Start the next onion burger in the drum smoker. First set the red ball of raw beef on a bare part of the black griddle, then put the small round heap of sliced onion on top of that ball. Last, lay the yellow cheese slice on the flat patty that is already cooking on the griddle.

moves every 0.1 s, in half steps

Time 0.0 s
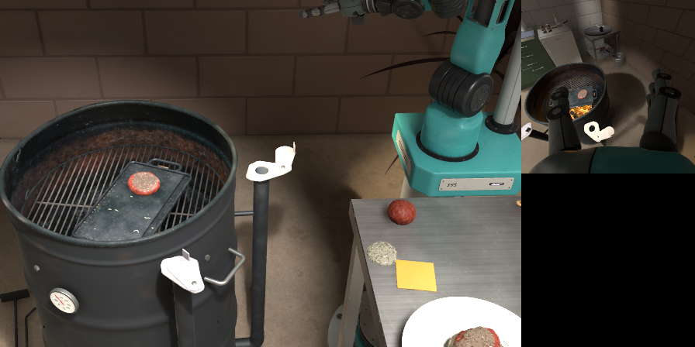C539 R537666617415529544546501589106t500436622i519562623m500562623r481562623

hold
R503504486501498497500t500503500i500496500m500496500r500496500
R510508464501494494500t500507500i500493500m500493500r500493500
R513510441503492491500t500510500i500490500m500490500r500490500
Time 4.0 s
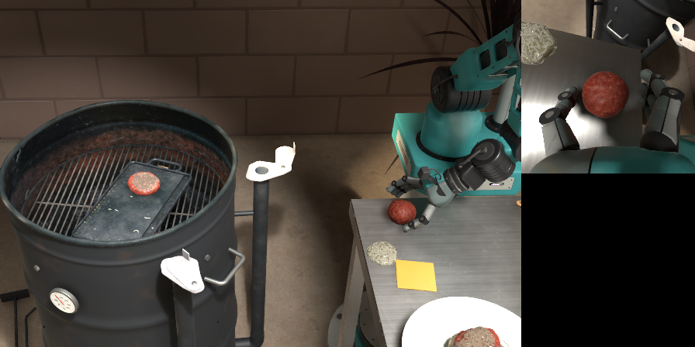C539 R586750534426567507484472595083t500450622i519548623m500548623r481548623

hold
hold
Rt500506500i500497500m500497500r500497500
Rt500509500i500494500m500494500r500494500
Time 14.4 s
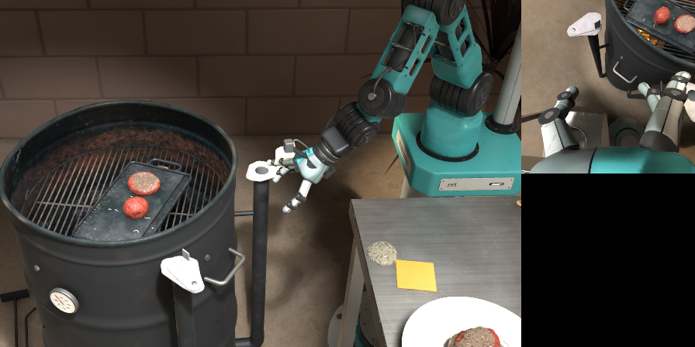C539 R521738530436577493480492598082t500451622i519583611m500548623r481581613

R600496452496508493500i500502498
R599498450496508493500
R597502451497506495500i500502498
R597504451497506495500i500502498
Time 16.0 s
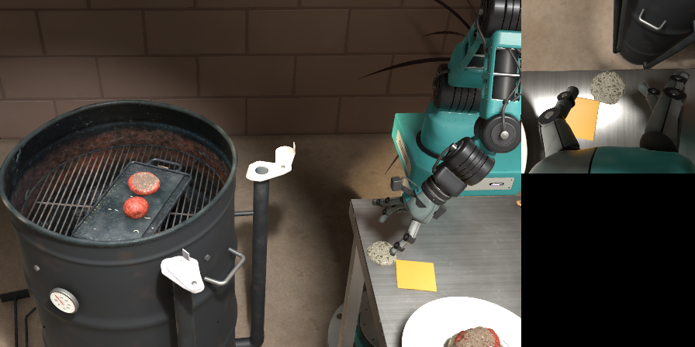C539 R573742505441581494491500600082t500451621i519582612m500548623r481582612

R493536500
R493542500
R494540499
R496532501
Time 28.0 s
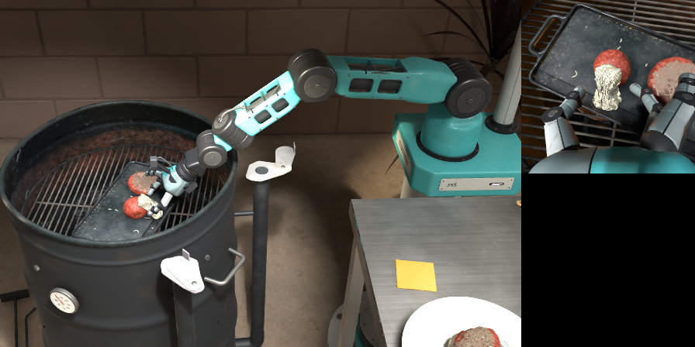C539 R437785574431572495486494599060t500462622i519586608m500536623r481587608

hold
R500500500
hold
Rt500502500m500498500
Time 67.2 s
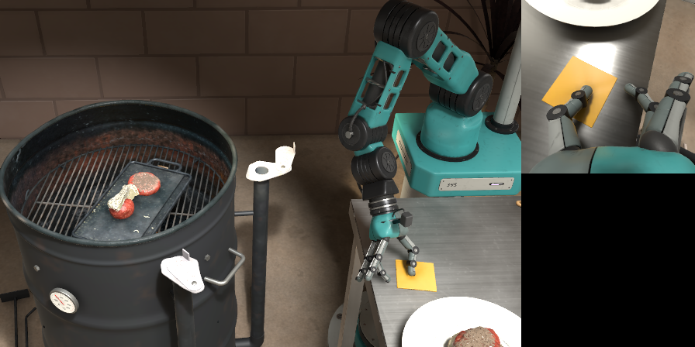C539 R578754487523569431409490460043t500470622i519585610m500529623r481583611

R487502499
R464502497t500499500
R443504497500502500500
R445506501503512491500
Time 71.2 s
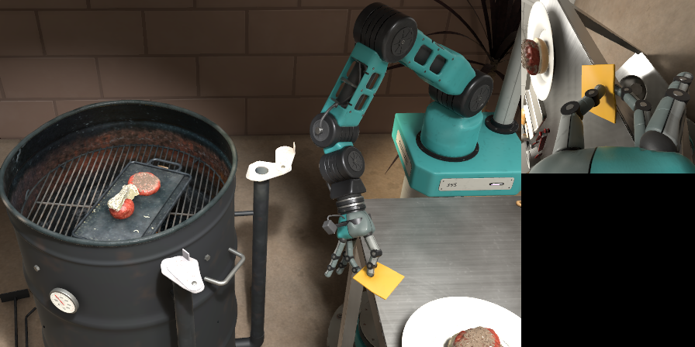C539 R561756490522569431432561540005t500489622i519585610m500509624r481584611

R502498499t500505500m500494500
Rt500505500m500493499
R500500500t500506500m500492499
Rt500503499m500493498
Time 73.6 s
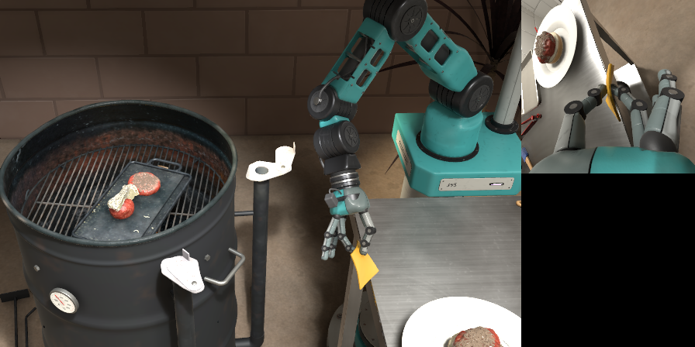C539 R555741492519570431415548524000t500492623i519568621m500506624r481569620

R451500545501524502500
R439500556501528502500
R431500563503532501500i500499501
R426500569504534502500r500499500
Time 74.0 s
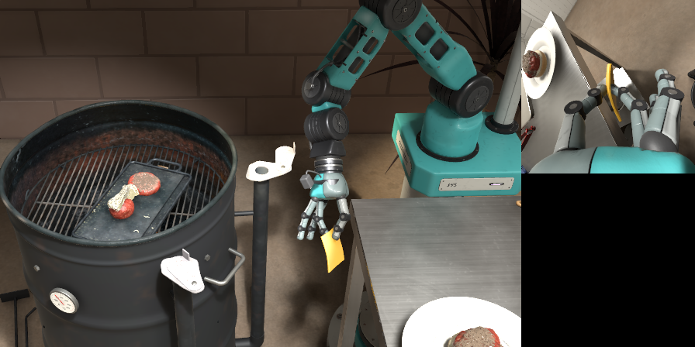C539 R541741504503571429423547543000t500492623i519566622m500506624r481566622

R421498572502536503500
R420498571502536503500i500499500r500499500
R420500571503538501500i500500499
R423500569503536501500
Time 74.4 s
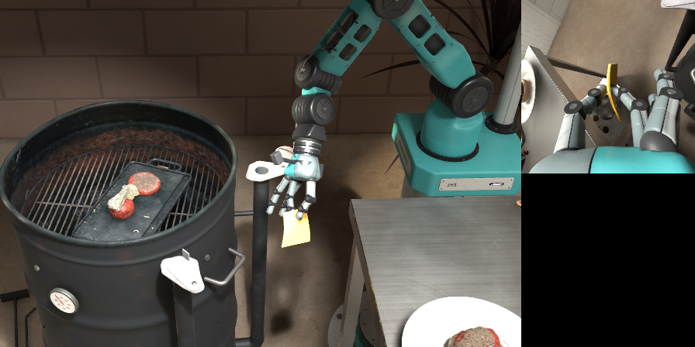C539 R523741519483572432436545563000t500492623i519565622m500506624r481565622

R422500570504536502500
R422500570504536502500
R423500569503536501500i500500501
R420500571503538501500
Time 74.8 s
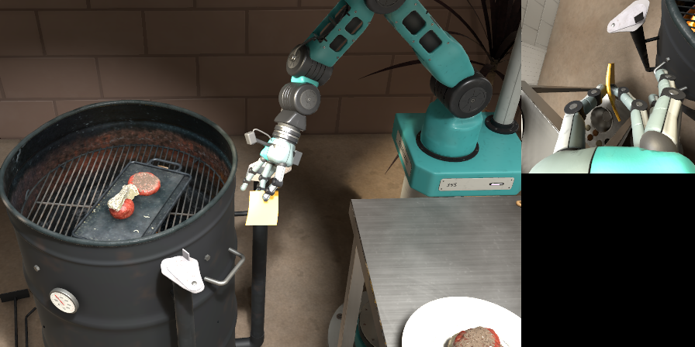C539 R506741534466573441455543579000t500492623i519566622m500506624r481565622

R420500571504538499500
R422500570504536499500i500499500
R423500569504536499500
R420500568503536501500
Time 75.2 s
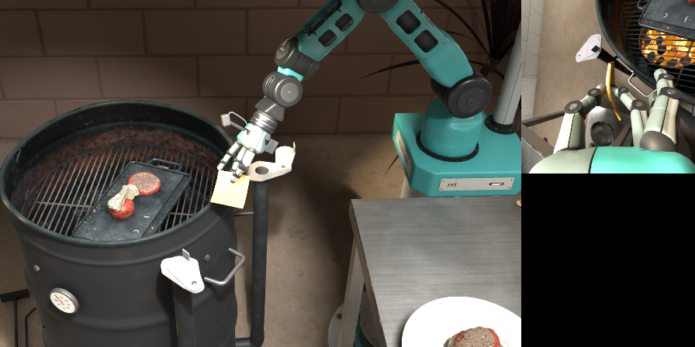C539 R489741550452575454479540589000t500492623i519565622m500506624r481565622

R420502568503536501500
R422506570504536499500
R423510569504534499500
R422514567502532499500
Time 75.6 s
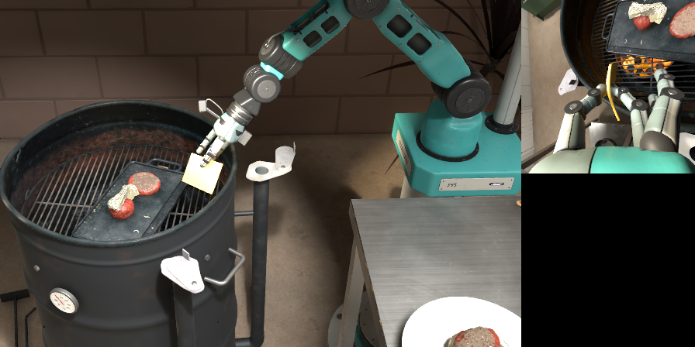C539 R473742563443576468500539592000t500492623i519565622m500506624r481565622

R422522567502530499500
R424526566503528498500
R424532566503528498500
R424536566502526499500
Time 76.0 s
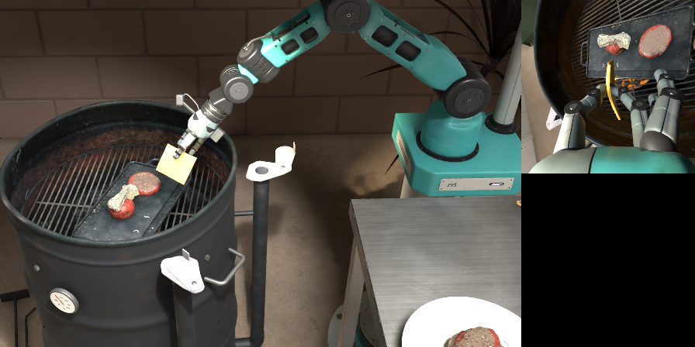C539 R454748580439577484523537590000t500492623i519565622m500506624r481565622

R427542564502524499500
R430546561502522499500
R433550557502518499500
R439548553500516500500
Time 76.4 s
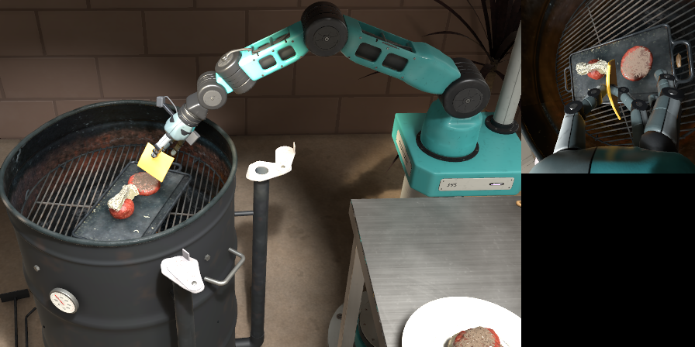C539 R439758592438578494536536586000t500492623i519565622m500506624r481565622

R448542547500514500500
R455536537500512500500
R466526528500508500500
R476520521500506500500
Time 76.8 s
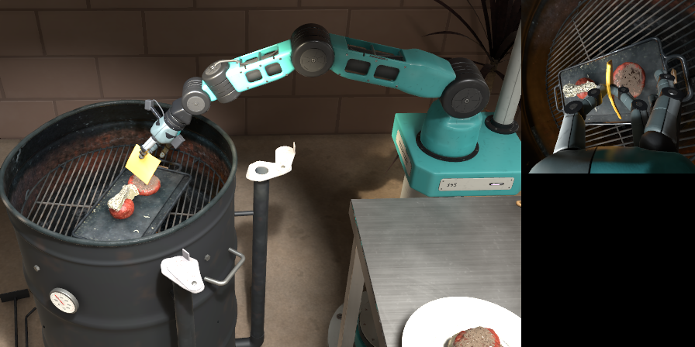C539 R430765600438579498543536583000t500492623i519565622m500506624r481565622

R487510513500504500500
hold
hold
hold
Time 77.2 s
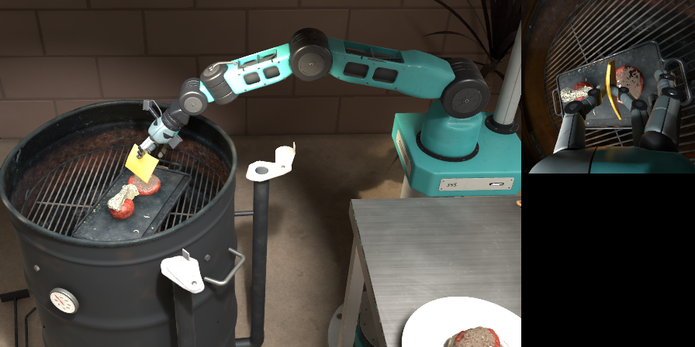C539 R429766601438579499544536582000t500492623i519565622m500506624r481565622

hold
hold
hold
hold
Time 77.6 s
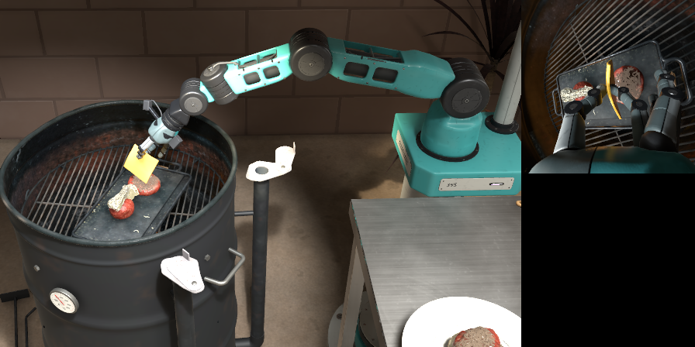C539 R429766601438579499544536582000t500492623i519565622m500506624r481565622

hold
hold
hold
hold
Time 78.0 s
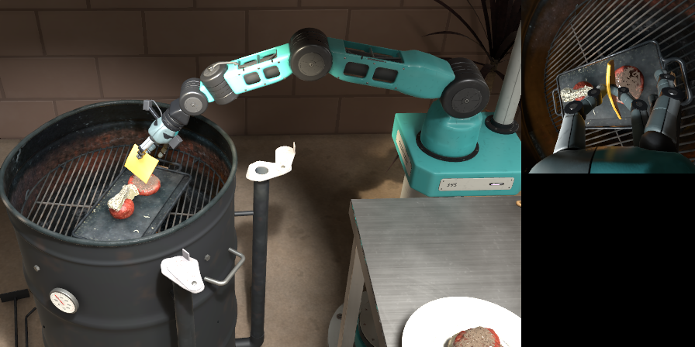C539 R429766601438579499544536582000t500492623i519565622m500506624r481565622

hold
hold
R501504487
R500510476
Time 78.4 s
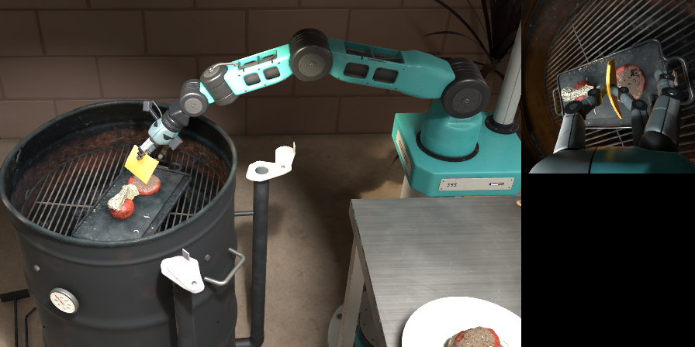C539 R429766600438579499544536582000t500492623i519565622m500506624r481565622

R503520479504494499500
R503528493510488501500
R502532506513486501500
R501534516513484501500
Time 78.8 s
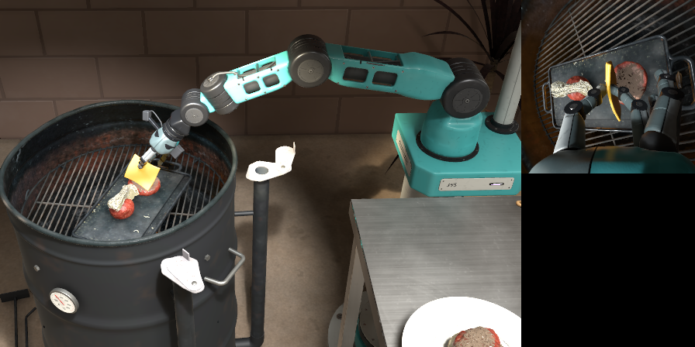C539 R430773599438579499537530588000t500492623i519565622m500506624r481565622

R498534523514480500500
R500532524519476499500
R501530523522474500500
R499526520522472500500
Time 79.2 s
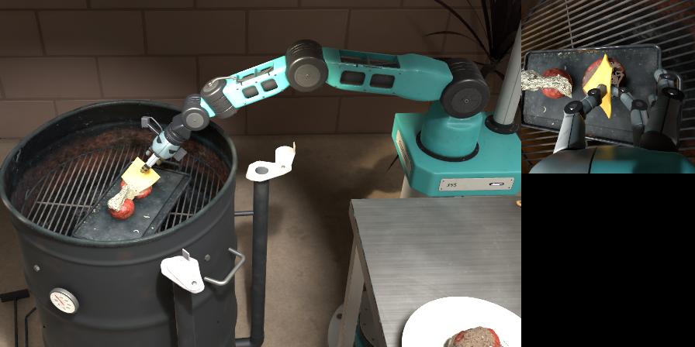C539 R430780604439579499520516597000t500492623i519565622m500506624r481565622

R499526520522472500500
R501526519520474501500
R500520514517478500500
R499514510514482500500
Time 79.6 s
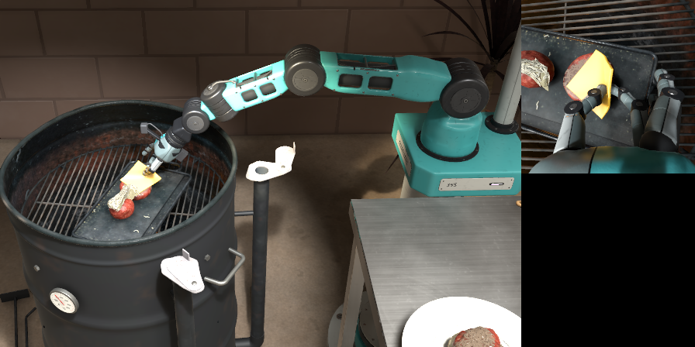C539 R429784607439579499502503600000t500492623i519565622m500506624r481565622

R499510506510488501500
R499508503507490500500
hold
hold
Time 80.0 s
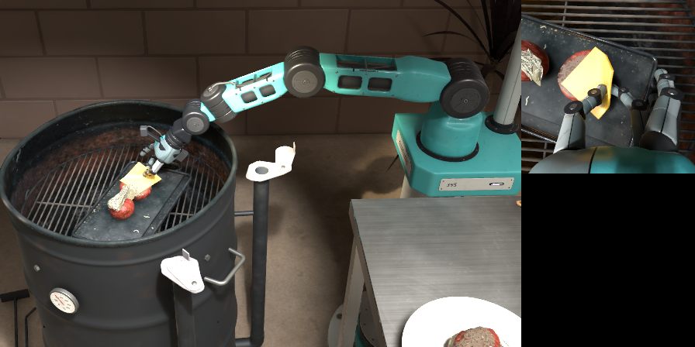C539 R429786608439579499496498600000t500492623i519565622m500506624r481565622

R501500502
hold
hold
R499498498
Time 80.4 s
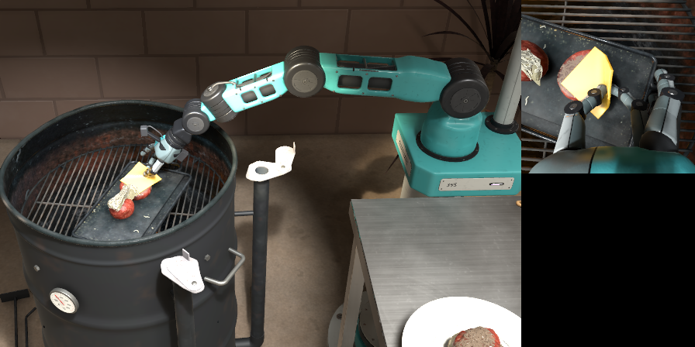C539 R430786608439579499496498600000t500492623i519565622m500506624r481565622

R498494497
R497494492
R498494489
R497498488
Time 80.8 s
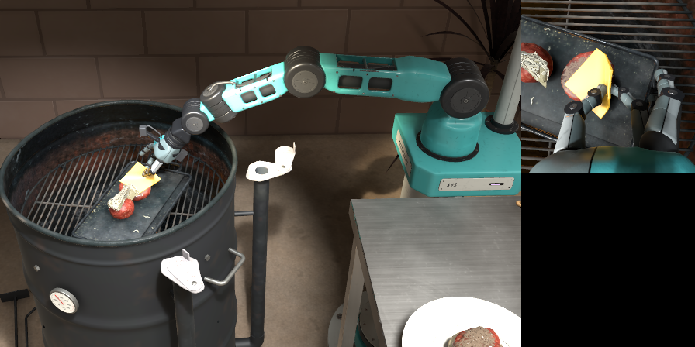C539 R429784606439579499496498600000t500492623i519565622m500506624r481565622

R495500489
R497504492
R499506496
R499504496
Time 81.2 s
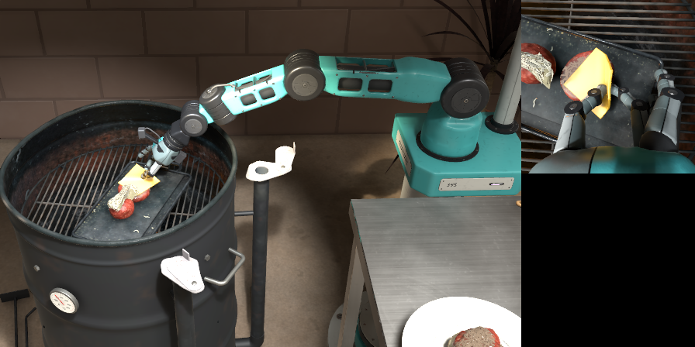C539 R428785605439579499496498600000t500492623i519565622m500506624r481565622

R501500497501500502500
hold
hold
R503502508504496499500
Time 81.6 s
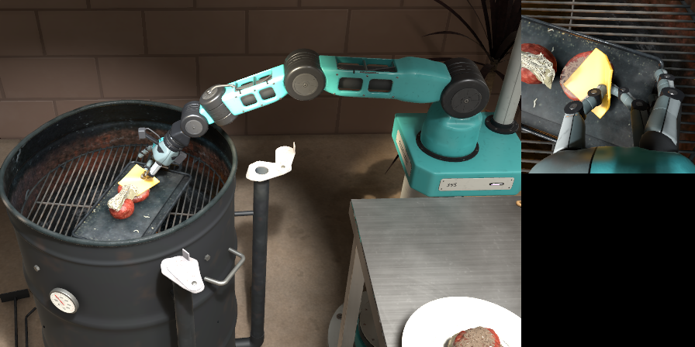C539 R428785604438579499496498600000t500492623i519565622m500506624r481565622

R507504514507490500500
R508502516507488500500
R509502513507490500500
R508502512507492500500
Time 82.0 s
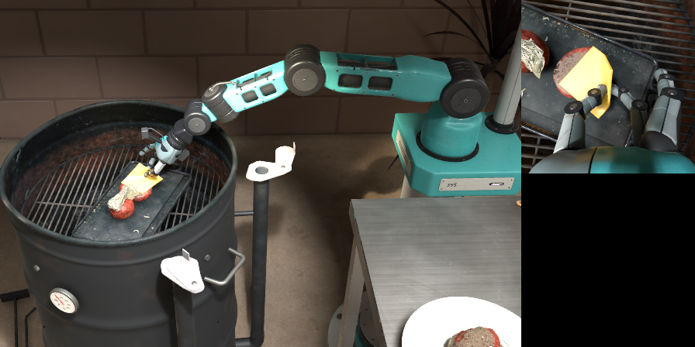C539 R430786608438579499488492599000t500492623i519565622m500506624r481565622

R505500511507492500500
R503500508
hold
hold
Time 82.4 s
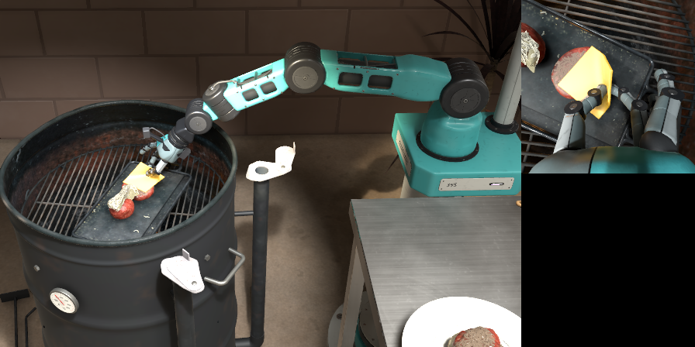C539 R431786609438579499485489598000t500492623i519565622m500506624r481565622

hold
R498488501503496501500
R495476503504492499500
R492464506509490499500
